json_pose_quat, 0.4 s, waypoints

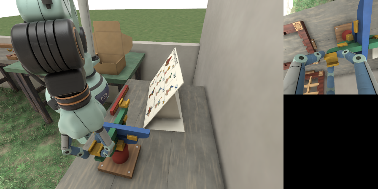R 302 -407 214, 4 1 -100, 68 73 4, 34, tips 0 -25 146, 22 12 146, -21 12 146. Base. Camera 475 -586 527, -21 79 -57, 97 24 -3
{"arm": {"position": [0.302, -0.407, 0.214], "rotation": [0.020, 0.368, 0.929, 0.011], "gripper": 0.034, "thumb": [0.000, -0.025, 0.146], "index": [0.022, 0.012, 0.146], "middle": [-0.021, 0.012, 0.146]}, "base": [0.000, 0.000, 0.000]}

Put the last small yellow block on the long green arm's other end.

{"arm": {"position": [0.303, -0.406, 0.212], "rotation": [0.021, 0.370, 0.929, 0.010], "gripper": 0.019, "thumb": [0.000, -0.017, 0.143], "index": [0.013, 0.006, 0.142], "middle": [-0.014, 0.005, 0.143]}}
